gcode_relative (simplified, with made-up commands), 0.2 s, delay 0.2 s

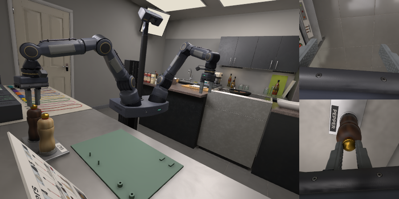R 161 -741 1055, -1 -2 -100, 44 -90 1, 22. L 482 170 1139, 0 0 -100, 0 100 0, 110. Base. Camera 968 -784 1291, -71 66 -25, 65 75 11

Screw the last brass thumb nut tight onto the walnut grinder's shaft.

T1 G91 G1 X0.0 Y0.0 Z0.0 A0.0 B-0.1 C-1.6 S16.4
